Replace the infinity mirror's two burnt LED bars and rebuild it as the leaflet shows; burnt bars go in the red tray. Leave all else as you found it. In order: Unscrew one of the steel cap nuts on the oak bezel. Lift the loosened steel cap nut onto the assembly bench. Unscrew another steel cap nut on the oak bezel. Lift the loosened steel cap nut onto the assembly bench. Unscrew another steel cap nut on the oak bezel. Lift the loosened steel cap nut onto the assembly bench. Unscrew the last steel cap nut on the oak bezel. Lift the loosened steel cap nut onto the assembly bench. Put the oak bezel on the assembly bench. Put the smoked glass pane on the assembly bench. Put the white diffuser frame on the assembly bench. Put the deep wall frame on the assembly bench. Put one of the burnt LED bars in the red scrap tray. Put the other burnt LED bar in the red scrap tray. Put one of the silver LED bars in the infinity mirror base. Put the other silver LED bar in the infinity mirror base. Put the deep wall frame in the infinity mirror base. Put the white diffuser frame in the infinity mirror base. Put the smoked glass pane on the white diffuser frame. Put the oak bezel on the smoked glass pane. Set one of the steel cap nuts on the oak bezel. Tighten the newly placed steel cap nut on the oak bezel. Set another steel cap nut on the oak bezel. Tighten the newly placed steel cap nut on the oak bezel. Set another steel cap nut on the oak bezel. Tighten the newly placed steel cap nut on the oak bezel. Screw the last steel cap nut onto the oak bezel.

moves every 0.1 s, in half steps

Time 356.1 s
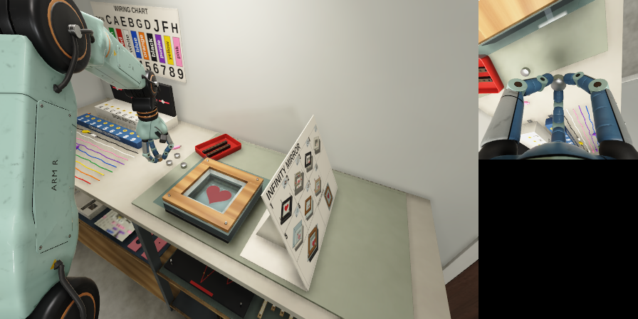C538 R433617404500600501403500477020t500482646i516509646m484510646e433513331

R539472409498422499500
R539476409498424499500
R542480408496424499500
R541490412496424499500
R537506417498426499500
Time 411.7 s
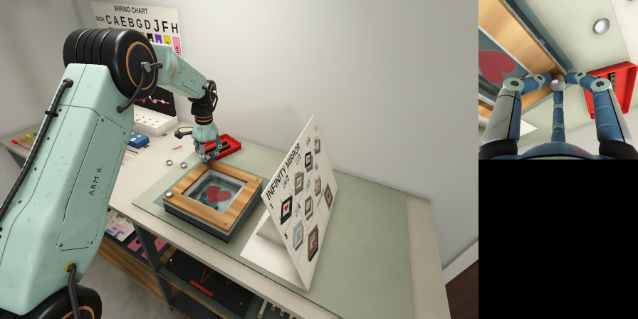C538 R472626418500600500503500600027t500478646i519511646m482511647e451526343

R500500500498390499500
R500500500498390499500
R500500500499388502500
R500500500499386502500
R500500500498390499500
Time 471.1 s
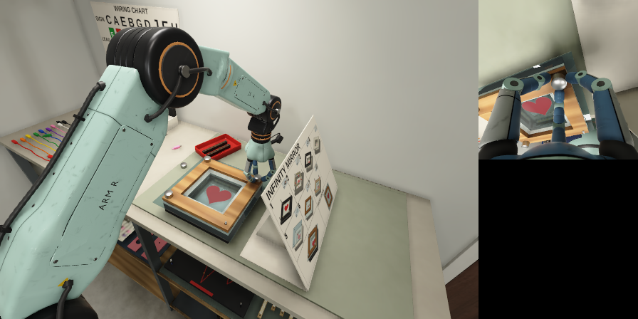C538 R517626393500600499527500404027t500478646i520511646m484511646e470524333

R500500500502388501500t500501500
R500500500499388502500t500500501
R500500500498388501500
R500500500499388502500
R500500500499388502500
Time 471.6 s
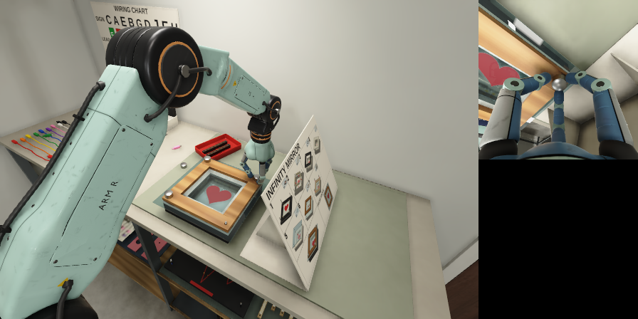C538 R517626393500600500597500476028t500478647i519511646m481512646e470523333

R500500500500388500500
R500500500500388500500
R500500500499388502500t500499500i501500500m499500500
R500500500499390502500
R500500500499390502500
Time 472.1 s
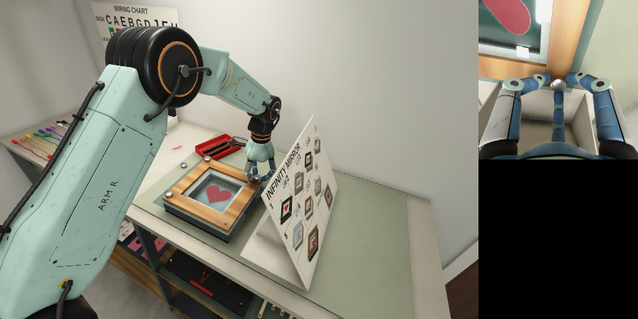C538 R517626393500600500568500573029t500478647i519511646m481512646e470523333

R500500500499390502500
R500500500500388500500m500499500
R500500500500386500500
R500500500499388502500
R500500500499388502500
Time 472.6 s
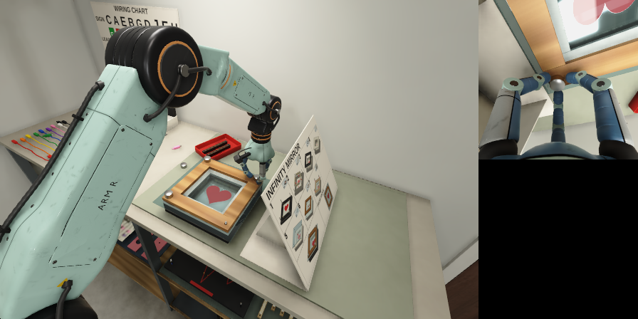C538 R517626393500600500471500596029t500477647i519511646m480511646e470523333

R500500500500388500500
R500500500500390500500
R500500500500388500500
R500500500500388500500
R500500500498388499500
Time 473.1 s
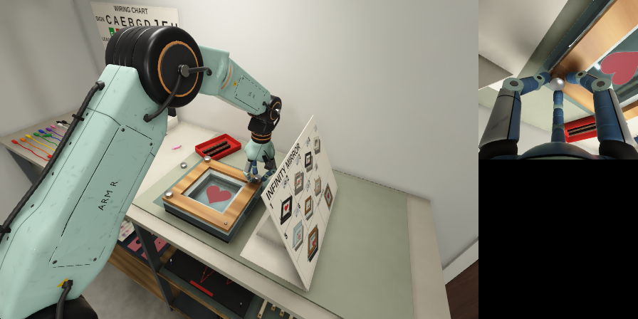C538 R517626393500600500402500522029t500477647i519511646m480511646e470523333

R500500500498388499500
R500500500499388502500
R500500500499396502500
R500500500500434500500
hold
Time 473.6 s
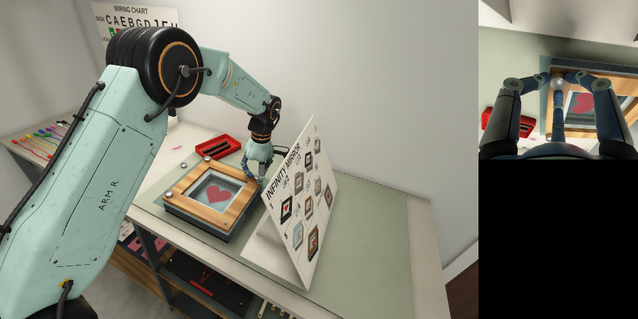C538 R517626393500600500423500436029t500477647i519511646m480511646e470523333

R500500500500496500500
hold
hold
R500500500500502500500t500505500i496498500m504498500
R500500500500504500500
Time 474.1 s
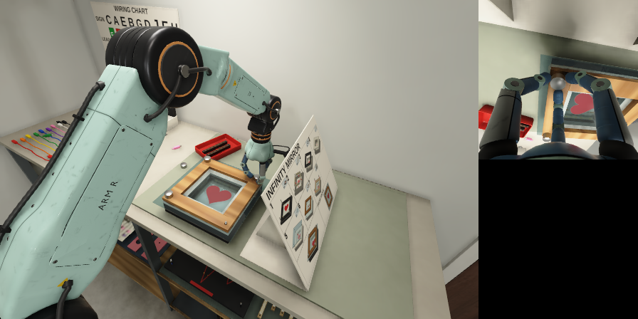C538 R517626393500600500424500435026t500479647i518511646m482511647e470523333

Rt500505500m504498500
R500500500500502500500t500500499i501500500m504497500
R498500499500504500500t500499499i501500500m502499500
R498502499500512500500t500505498i495497498m504498498
R500502500500548500500t500507498i494496498
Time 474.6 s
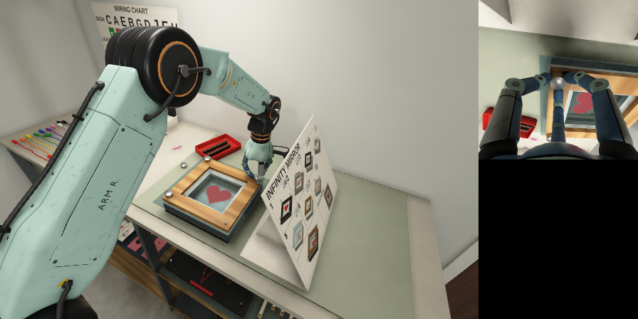C538 R517626394500600500418500443022t500480647i518510647m485509646e470523333

R500500500500588500500i495497498m502498498
R501500498500606500500i495497498m502497498
R501500498501608498500i494497498m503497498
R498500499501610498500t500507498m505497498
R498500499500610500500t500507497i495495497m506496497
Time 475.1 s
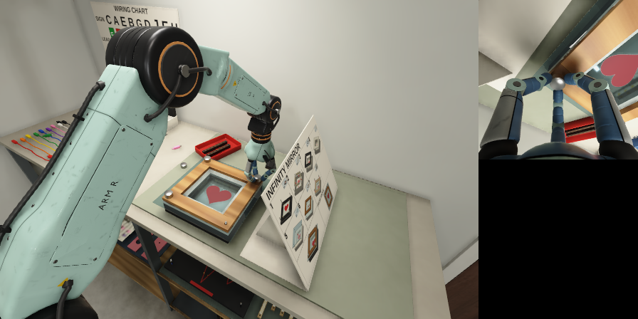C538 R517626394500600500407500538022t500480647i516510646m484509646e470523333

R498500499500608500500
R498500499500610500500
R498500499501610498500
R499500498501610498500
R496500499500608500500
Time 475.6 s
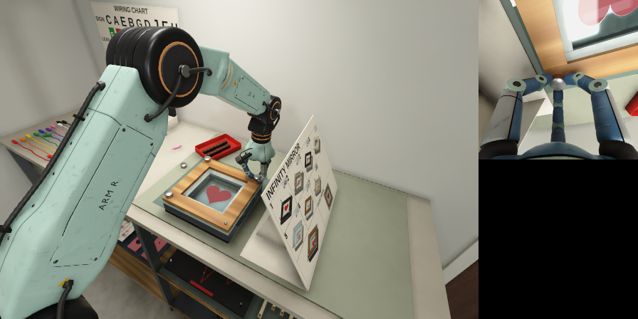C538 R518626394501600500485500599021t500481647i516510646m484509646e470523333

R496500499500610500500
R496500499500610500500
R496500499500608500500
R498500499501610498500
R498500499501610498500
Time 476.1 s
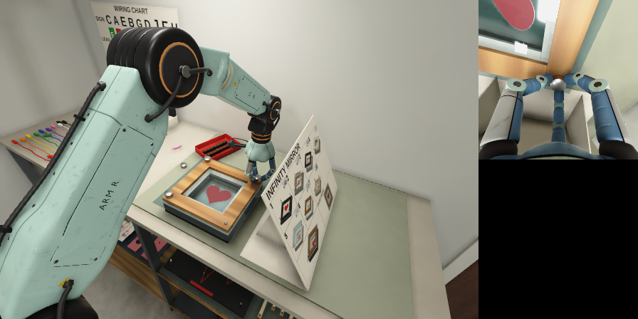C538 R518626393500600500577500564022t500482646i516509646m484511646e470524334

R498500499502610499500t500506498m506493497
R498500499502610501500
R498500499500612500500
R498500501500610500500
R498500501501608498500i493498497m506492496
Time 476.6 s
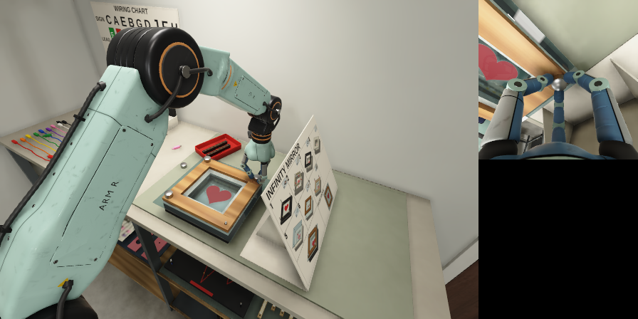C538 R517626393500600500594500467021t500483646i518507646m484511646e470524333

R500500500501608498500
R500500500501610498500t500504499i492501498m504492497
R500500500501602498500t500503499i491503498m505493497
R500500500500564500500i490504498
R500500500500524500500m507494497
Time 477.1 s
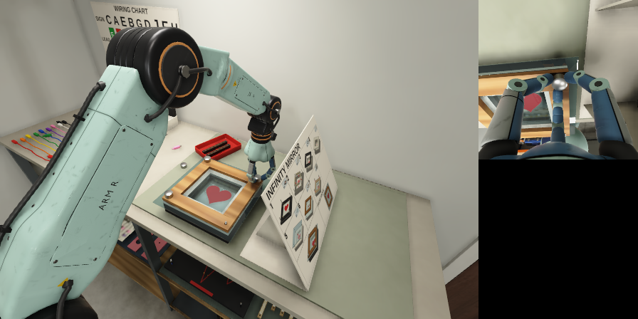C538 R517626393500600500542500409021t500482647i518510647m484508646e470524334

Ri490500497
R500500500t500505498m507494496
Rt500506497i488497495m509493495
R500500500500504500500t500511495i481493491m515490492
R500500500500512500500t500515493i476491487m519488488
R500500500500530500500m519488488
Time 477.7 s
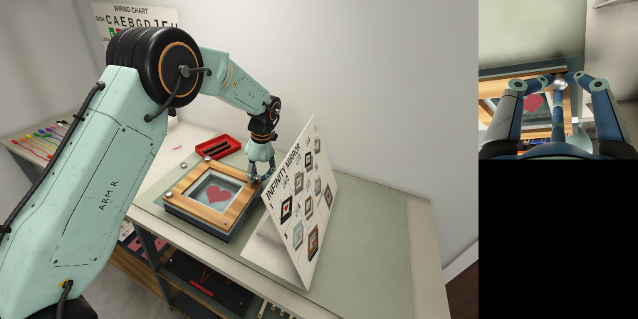C538 R517627393500600500538500407020t500483646i518509647m485508646e470524334

R500500500500550500500
R501500498500562500500m519488488
R501500498501564498500
R501500498501540498500
R501500498500514500500i475495487
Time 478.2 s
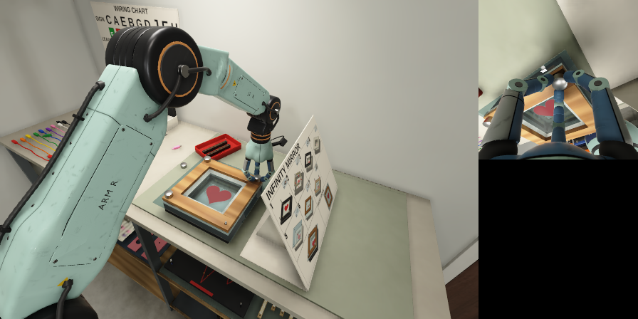C538 R517627394500600500492500400020t500483646i519507646m487510646e470523333

hold
Ri473496487m517486488
Rt500511495i482493491m513489492
Rt500504499i493499498m505496498
R501498498t500499500i501501500m499501500
R501498498500498500500t500497500i502502500m497502500
Rt500495500i504503500m496502500
